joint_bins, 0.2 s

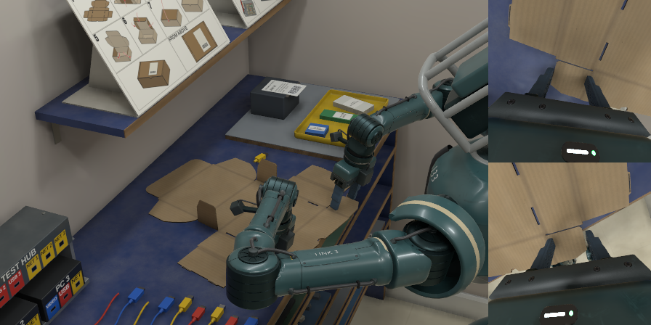R joints 83 37 -84 119 73 -89 86, 417 -94 835, 22 5 -97, -8 -99 -7, 60. L joints 99 58 -103 124 81 -77 72, 415 216 835, 21 -3 -98, 9 -100 5, 61. Torso joints 273. Base. Camera -374 1181 1851, 56 -64 -52, -77 -64 -4

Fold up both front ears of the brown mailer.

129 127 129 128 129 127 129 140 129 127 129 129 129 127 129 138 128 128 128 128
